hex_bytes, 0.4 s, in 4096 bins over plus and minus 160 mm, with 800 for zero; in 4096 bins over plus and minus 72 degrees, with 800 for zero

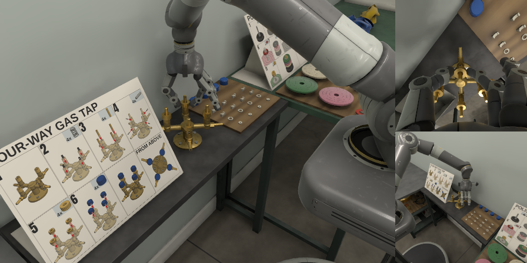R -41 615 960, 0 100 0, 100 0 4, 26, tips 0 -27 176, 30 95 176, 0 22 178, -30 98 175. Base. Camera 727, 0 61 79, 100 0 0

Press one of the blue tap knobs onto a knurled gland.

8017FB801800800800BBB8007AA8058008DE78B8008618038008D0781800800800
